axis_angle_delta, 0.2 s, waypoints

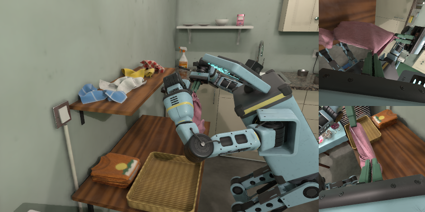R 441 -74 1098, 22 74 -63, 96 -29 -1, 5. L 449 88 1103, -26 -73 -63, -20 -60 78, 2. Base. Camera 321 1162 1491, 24 -90 -37, -97 -26 -1

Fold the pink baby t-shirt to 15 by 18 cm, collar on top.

right position: -0.5 -0.3 3.2; rotation: 0.92 -0.30 -0.24 2.0; gripper: 0.2
left position: -0.3 -0.3 2.9; rotation: -0.92 0.23 -0.32 2.2; gripper: 0.0
